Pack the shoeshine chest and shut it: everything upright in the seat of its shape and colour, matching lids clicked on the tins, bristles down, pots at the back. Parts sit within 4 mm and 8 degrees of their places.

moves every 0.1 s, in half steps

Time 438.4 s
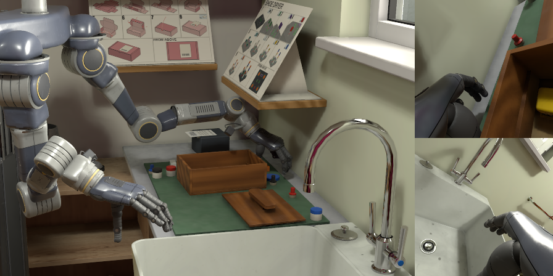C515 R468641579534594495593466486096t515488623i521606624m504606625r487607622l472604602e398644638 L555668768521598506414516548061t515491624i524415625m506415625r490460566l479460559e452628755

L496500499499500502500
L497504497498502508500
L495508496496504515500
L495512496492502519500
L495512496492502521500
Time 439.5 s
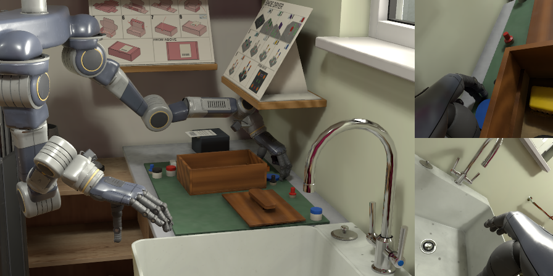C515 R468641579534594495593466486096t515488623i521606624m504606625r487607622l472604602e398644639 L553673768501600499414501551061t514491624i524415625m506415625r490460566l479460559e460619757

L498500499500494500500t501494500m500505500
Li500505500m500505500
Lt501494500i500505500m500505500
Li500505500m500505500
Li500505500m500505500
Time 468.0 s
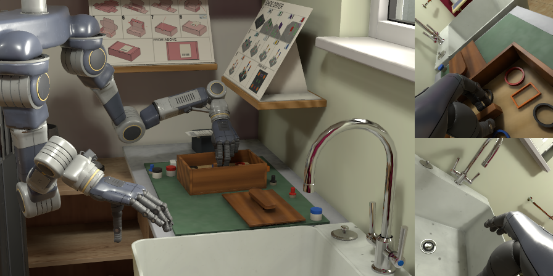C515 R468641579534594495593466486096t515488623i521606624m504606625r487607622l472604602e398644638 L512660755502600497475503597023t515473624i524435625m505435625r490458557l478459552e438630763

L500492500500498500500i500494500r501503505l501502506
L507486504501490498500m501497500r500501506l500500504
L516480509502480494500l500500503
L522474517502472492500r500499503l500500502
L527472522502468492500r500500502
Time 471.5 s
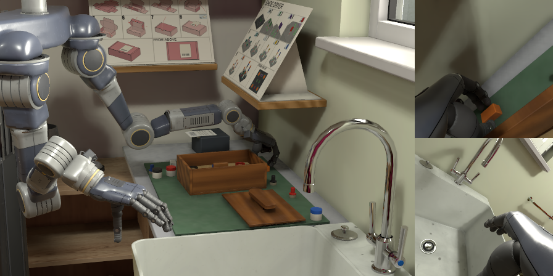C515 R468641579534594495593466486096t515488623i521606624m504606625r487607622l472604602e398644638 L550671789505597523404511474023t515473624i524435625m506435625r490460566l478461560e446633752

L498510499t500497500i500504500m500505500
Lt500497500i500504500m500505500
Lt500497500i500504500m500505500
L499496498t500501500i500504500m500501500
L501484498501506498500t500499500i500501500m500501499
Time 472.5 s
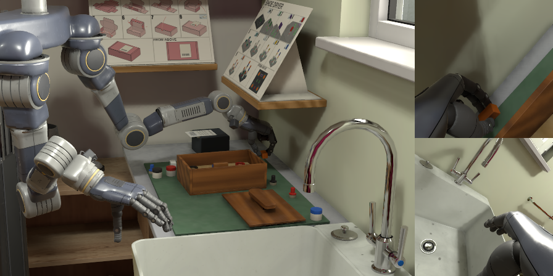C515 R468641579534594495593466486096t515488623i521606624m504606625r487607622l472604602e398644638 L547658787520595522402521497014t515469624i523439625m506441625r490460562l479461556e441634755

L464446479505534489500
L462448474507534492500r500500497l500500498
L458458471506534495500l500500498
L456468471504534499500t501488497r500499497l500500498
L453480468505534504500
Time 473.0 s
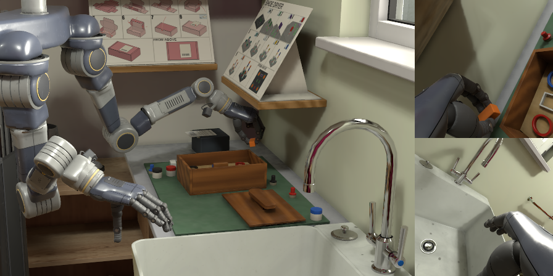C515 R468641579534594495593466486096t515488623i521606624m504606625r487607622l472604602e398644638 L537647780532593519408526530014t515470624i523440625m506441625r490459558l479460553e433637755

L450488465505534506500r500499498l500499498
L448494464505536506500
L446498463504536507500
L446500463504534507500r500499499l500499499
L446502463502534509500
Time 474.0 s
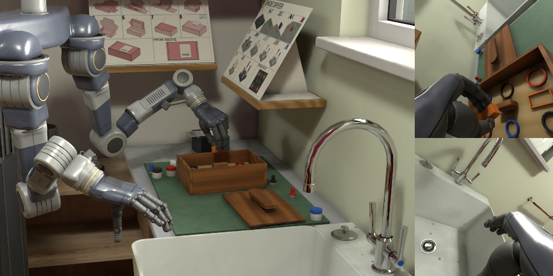C515 R468641579534594495593466486096t515488623i521606624m504606625r487607622l472604602e398644638 L508647760529596504445513583014t515469625i523440625m506441625r490457556l478458551e424640753

L446504463500534508500
L449504467500534506500
L453504468500532506500
L460502474500526506500
L468502480498518506500
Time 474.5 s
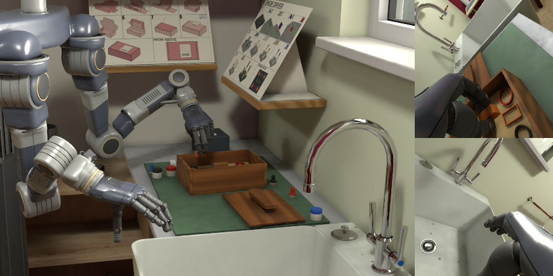C515 R468641579534594495593466486096t515488623i521606624m504606625r487607622l472604602e398644638 L495648752524597497470510595014t515469625i523440625m506441625r490457556l478458551e421640753

L482500489499510504500
hold
hold
hold
L499522498500506500500
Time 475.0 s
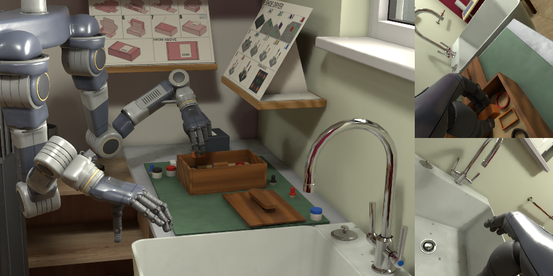C515 R468641579534594495593466486096t515488623i521606624m504606625r487607622l472604602e398644638 L494649751522597496474510596014t515469625i523440625m506441625r490457556l478458551e421640753

L497544497500512500500
L497548497
L498540499
L498530499
L498520499500502500500
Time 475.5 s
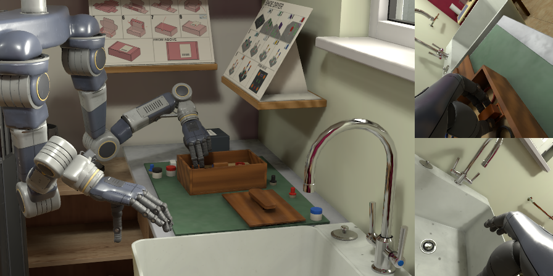C515 R468641579534594495593466486096t515488623i521606624m504606625r487607622l472604602e398644638 L494660750522597495478510597014t515469625i523440625m506441625r490457556l478458551e419642749

L498510499
hold
hold
hold
L498500499t500493498i500502499m500503499
L498502499t500499500i500501500m500501500
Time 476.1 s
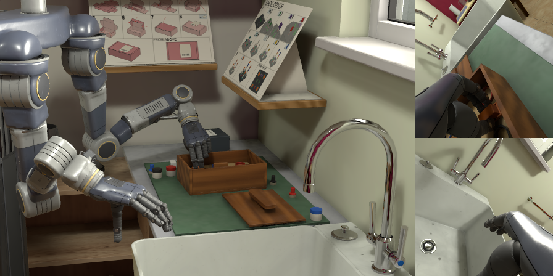C515 R468641579534594495593466486096t515488623i521606624m504606625r487607622l472604602e398644638 L494661750522597495479510597014t515470625i523440625m506441625r490457556l478458551e419642749

Lt500502500i500499500m500499500
Lt500503500i500497500m500497500
Lt500504500i500496500m500496500
Lm500497500
L498496499501498498500t500504500i500498500m500496500
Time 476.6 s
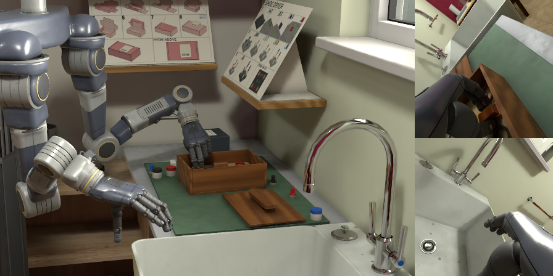C515 R468641579534594495593466486096t515488623i521606624m504606625r487607622l472604602e398644638 L494661750522597495479510597021t514472624i523435625m507436626r490457556l478458551e419642748

L498478501501494498500t501507500i500496500m500494500r500502504l500501501
L494456507501488498500i500496500r500501504l501502505
L489450518502478499500t501502500r500502507l500501504
L482456526502468499500t500499500l501501506
L480466532501464498500t500498500i500499500r500501505
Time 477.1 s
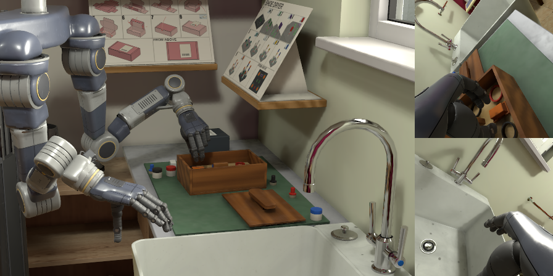C515 R468641579534594495593466486096t515488623i521606624m504606625r487607622l472604602e398644638 L492652754524597500463509592032t515478624i523431625m507431626r490460563l478460556e418642748

L480472534503464497500r500500502l501501504
L479480536503464497500r500500502l500500502
L479486538502464499500
L478490539502466499500
L478494541504466499500
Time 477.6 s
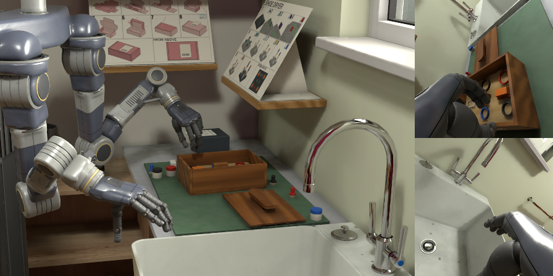C515 R468641579534594495593466486096t515488623i521606624m504606625r487607622l472604602e398644638 L487647765524596510434509575031t515476624i523430625m507430626r490460566l478461559e414644742

L478500539504464499500
L478504539504464499500
L478506539504464499500
L478510539504464499500
L478514541504464499500
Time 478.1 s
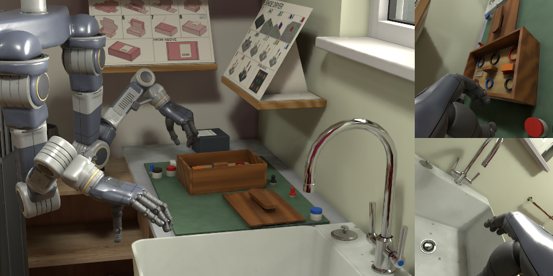C515 R468641579534594495593466486096t515488623i521606624m504606625r487607622l472604602e398644638 L481648777519596521413507548031t515476624i523430625m507430626r490460566l478461560e412646735

L478518541504464499500
L478522539504464499500
L479524538504464499500
L481528538504464501500
L481532538504466501500
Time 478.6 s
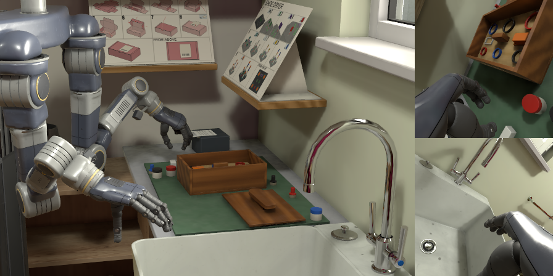C515 R468641579534594495593466486096t515488623i521606624m504606625r487607622l472604602e398644638 L475655789510595530401506515031t515476624i523430625m507430626r490460566l478461560e411647726

L482536534504466501500
L485540531504464501500
L489538524504470501500
L491532516504478501500
L494520507502488501500
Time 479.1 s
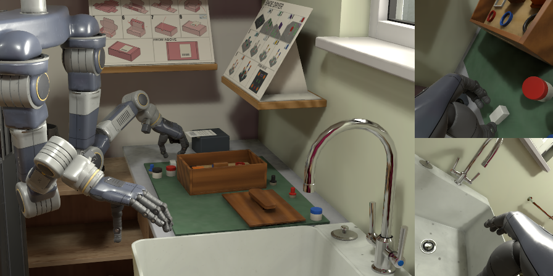C515 R468641579534594495593466486096t515488623i521606624m504606625r487607622l472604602e398644638 L472665797500594534401505486031t515476624i523430625m507430626r490460566l478461560e411646718

hold
hold
hold
L498510499t500495500i500504500m500506500
L500520500
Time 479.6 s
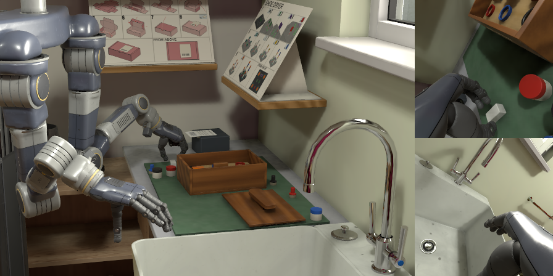C515 R468641579534594495593466486096t515488623i521606624m504606625r487607622l472604602e398644638 L472668797499594534401505485026t515474624i523432625m507433626r490460566l478461560e410646716

L500522500t500495500i500504500m500506500
L498516499t500495500i500504500m500506499
L498510499i500504500m500506500
L498504499t499496500i500504500m500506500
Lt499500500i500504500m500500499
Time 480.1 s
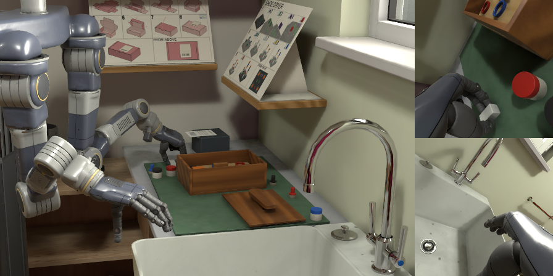C515 R468641579534594495593466486096t515488623i521606624m504606625r487607622l472604602e398644638 L472671797499594534401505485016t515470625i523438625m507440627r490460566l478461560e410646715

L498496499i500505500m500499499
L503480497500506500500t500495499i500501500m499505499
L510460493500516500500t501488497i500502499m499507498r500500498l501500498
L522450483500526500500t502483495i499503498m499509497r500500497
L534450477500532500500i499505498l501500497
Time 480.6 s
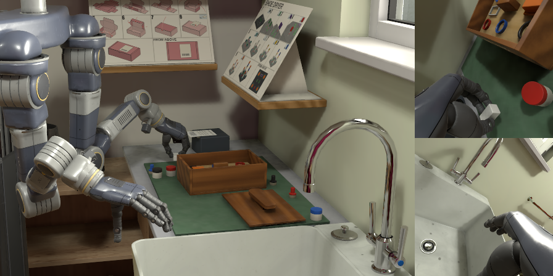C515 R468641579534594495593466486096t515488623i521606624m504606625r487607622l472604602e398644638 L476663794504594534400505499014t515469625i524439625m506441626r490460564l479461558e411647720

L542454471500536500500r500500497
L547458468500538500500t501486496i499506498r500500497l501500498
L549462468501536498500r500500497l500500498
L549466468501536498500
L549470466498538499500r500499497l500500498
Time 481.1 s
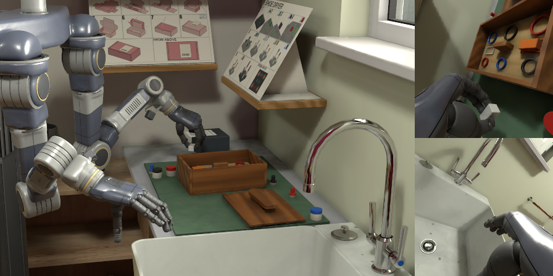C515 R468641579534594495593466486096t515488623i521606624m504606625r487607622l472604602e398644638 L490652785516594531406505534014t515469625i523439625m506441626r490460560l479461555e414646734

L552472465498536499500
L552476465500536500500r500499497l500499498
L552480465500536500500
L552482465498536499500
L552484465499538498500t500486496r500499499l500499499
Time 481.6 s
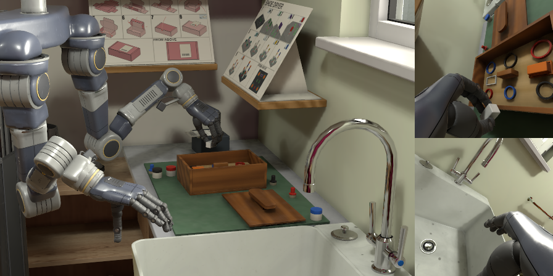C515 R468641579534594495593466486096t515488623i521606624m504606625r487607622l472604602e398644638 L506647775525594523424505565014t515469625i523439625m506441626r490459557l478460552e421642749

L551488467501538498500
L551492467500536500500
L551496467500536500500m500509496r500499499l500499499
L549498468501536498500
L546502470501536498500
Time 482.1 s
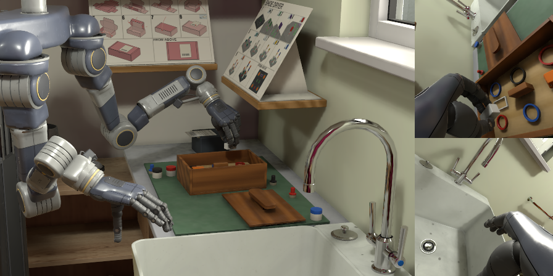C515 R468641579534594495593466486096t515488623i521606624m504606625r487607622l472604602e398644638 L520646766532594513451504587014t515469625i523439625m506441626r490458556l478458551e431635759

L544504471498536499500
L536508475498534499500
L526512481501528498500
L514508489501516498500
hold
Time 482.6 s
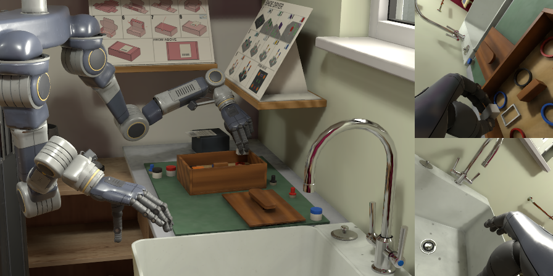C515 R468641579534594495593466486096t515488623i521606624m504606625r487607622l472604602e398644638 L528648761534594505474505596014t515469625i523439625m506441626r490457556l478458551e441629763

hold
L496498499500500500500
L498502499500502500500
L498520499500506500500
L499538498500510500500
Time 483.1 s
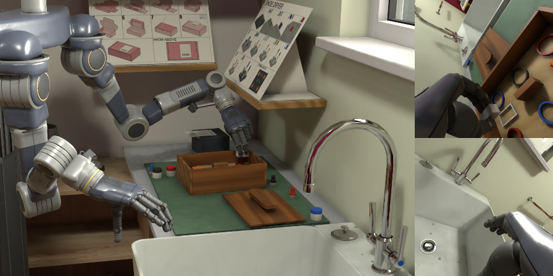C515 R468641579534594495593466486096t515488623i521606624m504606625r487607622l472604602e398644638 L528652761534594503477505597014t515469625i523439625m506441626r490457556l478458551e441629763

L497544497500508500500
L496540499
L498530499
L498520499
L498510499
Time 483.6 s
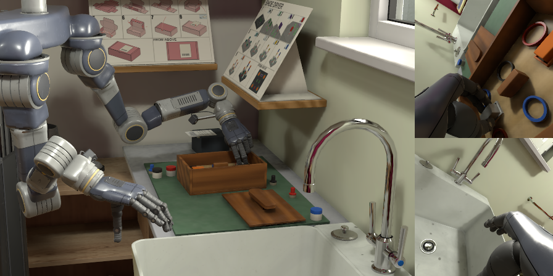C515 R468641579534594495593466486096t515488623i521606624m504606625r487607622l472604602e398644638 L528661761534594502479505598014t515469625i523439625m506441626r490457556l478458551e440631761

hold
hold
L499500498t500490497i500504499m500507497
L499502498t500497499i500501500m500502499
Lt500501500i500499500m500499500
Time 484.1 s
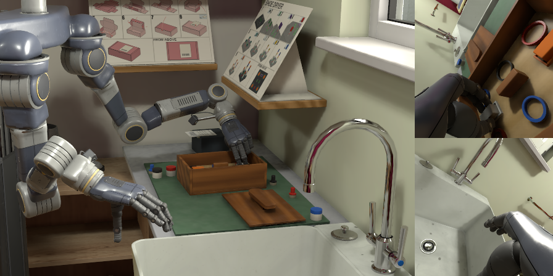C515 R468641579534594495593466486096t515488623i521606624m504606625r487607622l472604602e398644638 L528661760535594502479505598015t515470625i524439625m507440626r490457556l478458551e440631761

L496498499t500502500i500497500m500498500
Lt500503500i500496500m500497500
L500494500t500504500i500495500m500496500
L506484502495494496500t500502500i500497500m500494500r500500503l501502503
L512474503490486491500r500501504l500501503
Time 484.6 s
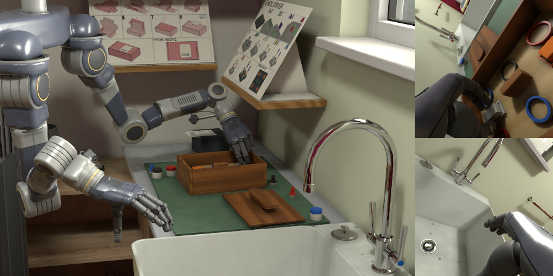C515 R468641579534594495593466486096t515488623i521606624m504606625r487607622l472604602e398644638 L529659761536593501476508597025t515474625i524434625m507434626r490458558l478459552e440631761

L518468503487480488500m500498499r500502507l501502506
L525462501483476487500r500501504l500501503
L528462498481476488500t500499500r500500504
L530466498479478488500r500500502l500500502
L532474497479480488500r500500502
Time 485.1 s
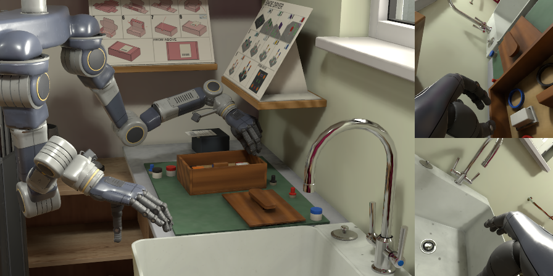C515 R468641579534594495593466486096t515488623i521606624m504606625r487607622l472604602e398644638 L538650761547588493458529586025t515473625i524434625m507433625r490459564l478460557e440632759

L534482499480482490500r500500502
L535494500481486492500l501500502
L535504500483490495500r500501501
L536516498485490500500
L535524496486490504500
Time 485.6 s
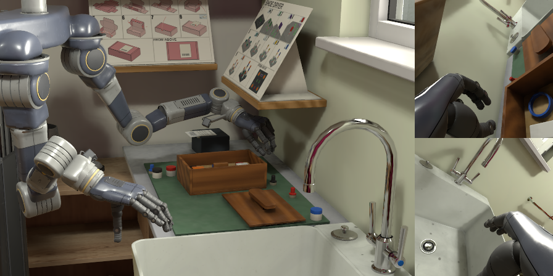C515 R468641579534594495593466486096t515488623i521606624m504606625r487607622l472604602e398644638 L548651760550585485449543574024t515473625i524434625m507433625r490460566l479461559e444631757

L531528492489492509500
L528530491491492516500
L523528486493494523500
L518528482496496528500
L512524481498496529500
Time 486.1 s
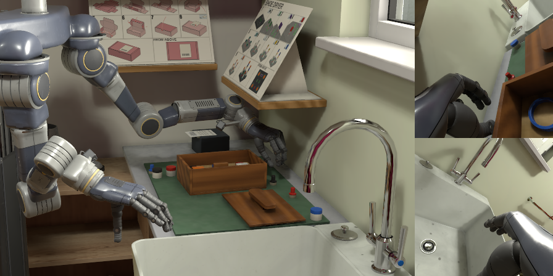C515 R468641579534594495593466486096t515488623i521606624m504606625r487607622l472604602e398644638 L555660757533592481437537568024t515473625i524434625m507433625r490460566l479460559e452626758

L504520480499496525500
L500510487498498514500
hold
L496496499500500500500
L496498499
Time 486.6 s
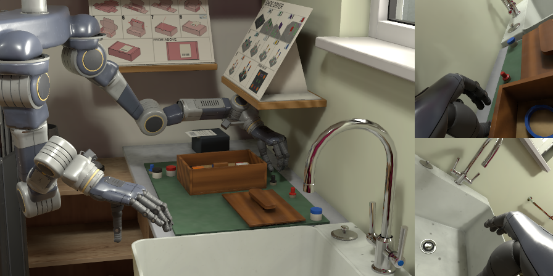C515 R468641579534594495593466486096t515488623i521606624m504606625r487607622l472604602e398644639 L555662755525595480433531567024t515473625i524434625m507433625r490460566l479460559e456623758

L496500499499500502500t500499499i500499500
L497508497498500508500t500494499i500501500m500502500
L495518496497500516500t500498500i500502500
L494522498496500520500t500497500i500501500m500501500
L494520498496500520500t500502500i500501500
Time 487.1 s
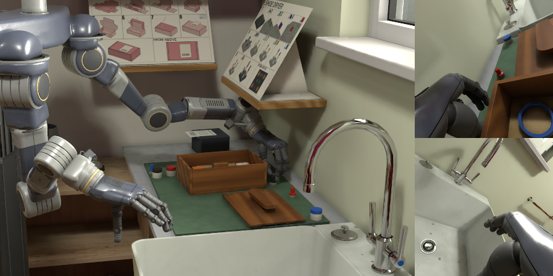C515 R468641579534594495593466486096t515488623i521606624m504606625r487607622l472604602e398644638 L554667754513597478429524566019t515469624i524435625m507435625r490460566l479460559e459620758

L494514498497500518500
L494508498496500513500
L496502499498500506500
hold
hold
L496500499t500497500i500503500m500504500
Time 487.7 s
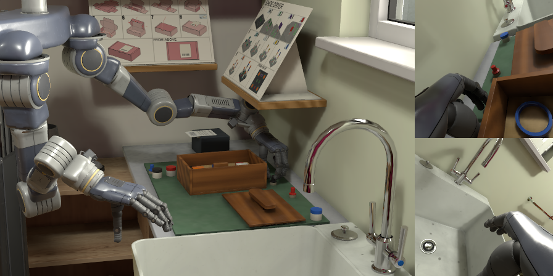C515 R468641579534594495593466486096t515488623i521606624m504606625r487607622l472604602e398644639 L553668754505597476427520566021t515471624i524435625m507435625r490460566l479460559e463615758

L496502499t500496500i500504500
Li500504500m500504500
L499500498t500497500i500504500m500505500
Lt500497500i500504500
Lt500497500i500504500m500505500
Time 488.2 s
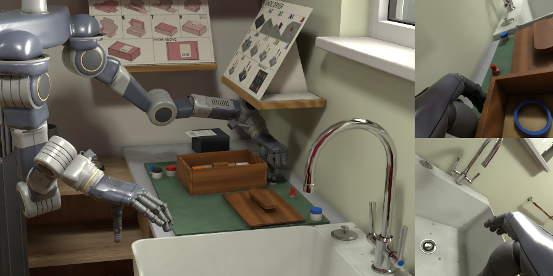C515 R468641579534594495593466486096t515488623i521606624m504606625r487607622l472604602e398644638 L553669754505597476427520566010t515466624i524441625m507442625r490460566l479460559e463615758

Lt500497500i500504500m500505500
L498494501t500501500i500505500m500505500
L500486508498494493500t500499500i500501500m500501500
L503474518494488486500t501493498i499501499m499502498r500500499l500500499
L499466525490482483500t501487496i499502498m499503497r500500497l500500497e464528510
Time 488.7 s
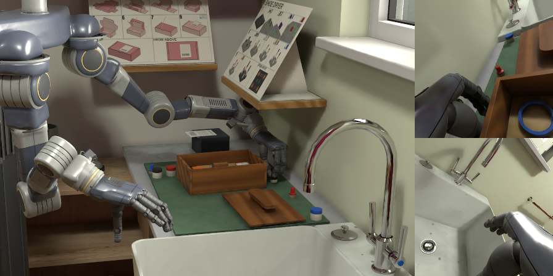C515 R468641579534594495593466486096t515488623i521606624m504606625r487607622l472604602e398644638 L554667756511596475426525562007t515466624i524444625m507445626r490460566l479460559e461617759

L494458527490478478500t501486495i499505498m499505497
L484454527490478478500t501488496r500500497l501500497
L476452524489480482500t500494498i499504499m500504498r500500497
L472452519489482486500m500505498r500500497l501499498
L469452512492484491500r500500497l500500498
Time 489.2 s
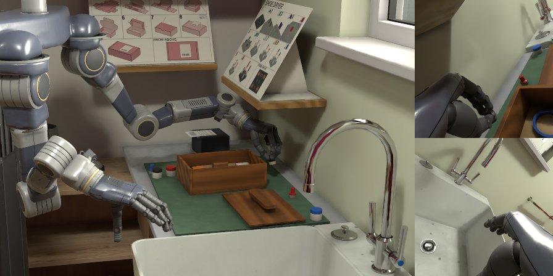C515 R468641579534594495593466486096t515488623i521606624m504606625r487607622l472604602e398644638 L551654763533589469421544543005t515464624i523444625m506444625r491460561l479460555e447628758

L462454508495486496500t500493498r500500497l500500498
L457458504496490501500
L450468500496492505500t500492498r499499498l500499498
L438478497500492508500t500491497
L419488491501490511500t500489497i499505498m500505498
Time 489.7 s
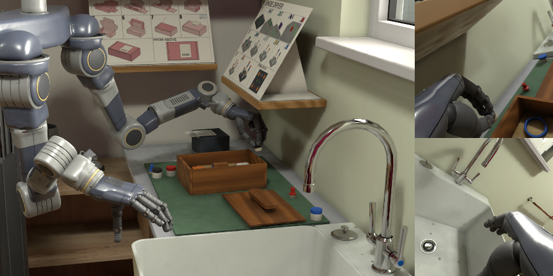C515 R468641579534594495593466486096t515488623i521606624m504606625r487607622l472604602e398644638 L538644765535589470416544533005t515464624i523445625m506444625r490460558l479459552e437635755

L401496488502490513500r500499499l500499499
L393500488504490516500m500506497
L391504487505490518500r500499499
L394506486506492516500r500498499
L400508487504492516500
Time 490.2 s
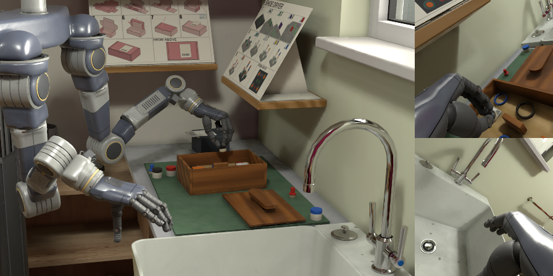C515 R468641579534594495593466486096t515488623i521606624m504606625r487607622l472604602e398644638 L509645762525594477408531525004t515464624i523445625m506444625r490458556l478458551e422644743

L412508489504492516500
L424506488504494514500
L442504491504496509500
L457504496502498507500
L476502497t500491497i499503499m500505498
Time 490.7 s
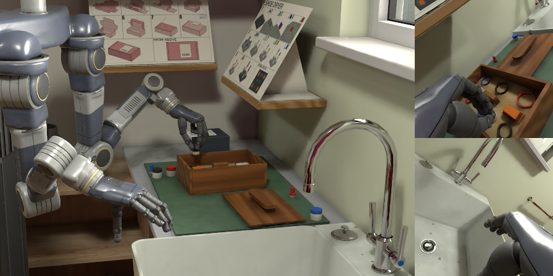C515 R468641579534594495593466486096t515488623i521606624m504606625r487607622l472604602e398644638 L491647760517597482404520520004t515464624i523445625m506444625r490457556l478458551e415646732

Lt499493498m500504498
hold
hold
L498520501t500493498
L496540501502500501500
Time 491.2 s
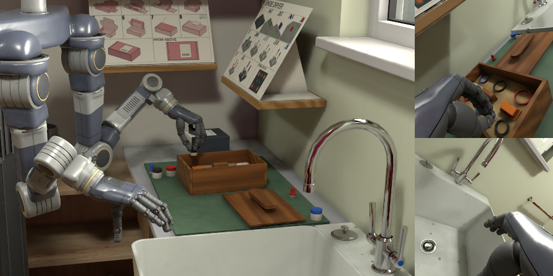C515 R468641579534594495593466486096t515488623i521606624m504606625r487607622l472604602e398644638 L490649760516597482404520521005t515464624i523445625m507444625r490457556l478458551e415646731

L496544499
L496540499
L498532499
L498520501
L498510499
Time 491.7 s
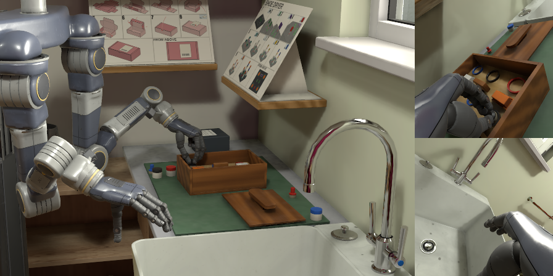C515 R468641579534594495593466486096t515488623i521606624m504606625r487607622l472604602e398644638 L489659760516597483404519521005t515464624i523445625m507444625r490457556l478458551e413647725

L498502499
hold
hold
L498500499t500496499i500501499m500502499
L498502499t501500500i500500501m500501500
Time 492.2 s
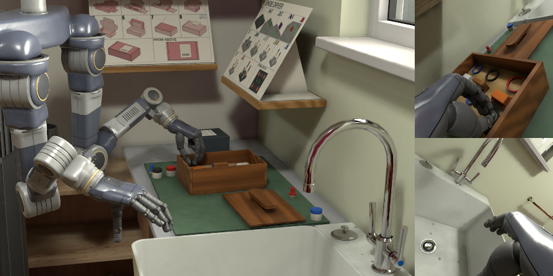C515 R468641579534594495593466486096t515488623i521606624m504606625r487607622l472604602e398644638 L489659760516597483404519521005t515464624i523445625m507444625r490457556l478458551e413647725

Lt500502500i500499500m500499500
Lt500503500i500498500m500497500
Lt499504500i500496499m500496500
Lt500504500i500496500m500496500
Lt500503500
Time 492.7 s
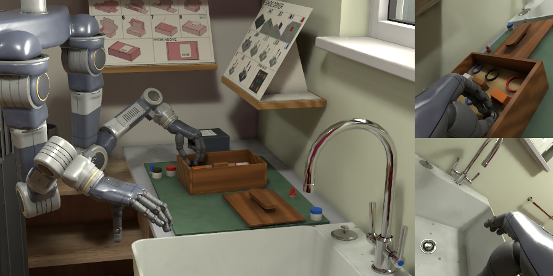C515 R468641579534594495593466486096t515488623i521606624m504606625r487607622l472604602e398644638 L489659760516597483404519521014t515469624i524440625m507440625r490457556l478458551e412647725

L498496499t500503500i500496500m500496500r500500503l500501501
L495476503t500506500i500494500m500495500r500501504l501502505
L486454506504498501500t500506500r500502507l500501504
L461448518507494506500t500503500l500501503
L437452532508490509500m500499500r500500503l500500502
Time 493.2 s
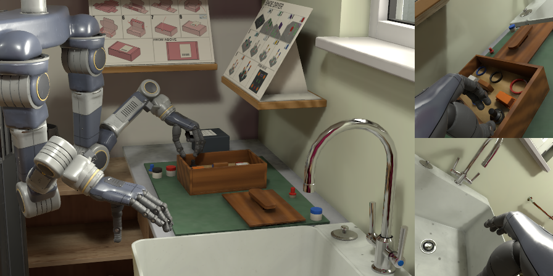C515 R468641579534594495593466486096t515488623i521606624m504606625r487607622l472604602e398644638 L486652762514598486403517519025t514474624i524434625m507434625r490459563l478460555e414647728

L420472539509490511500t501499500r500500502
L412496543511490512500r500500502l500500502
L412516543509490511500
L417532541509492513500r500501501l500500502
L432546534509492513500r500501501
